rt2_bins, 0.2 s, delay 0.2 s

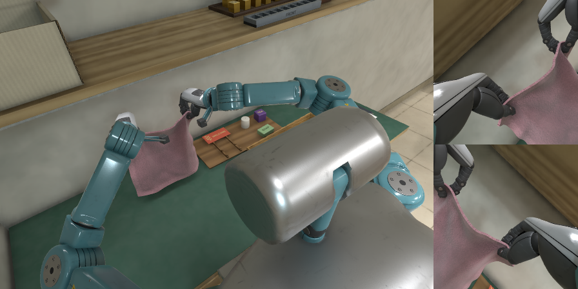R 633 -62 302, 42 8 -91, 89 17 42, 0, tips 17 43 123, 22 57 126, 5 54 124. L 630 124 302, 42 -7 -91, -89 15 -42, 0, tips 16 -37 126, 20 -53 126, 5 -48 126. Base. Camera -23 223 794, 65 -38 -66, -55 -84 -6

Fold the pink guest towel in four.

0 128 128 128 128 128 128 255 128 128 128 128 128 128 128 128 128 128 128 128 128 128 128 255 128 128 128 128 128 128 128 128 128 128 128 128
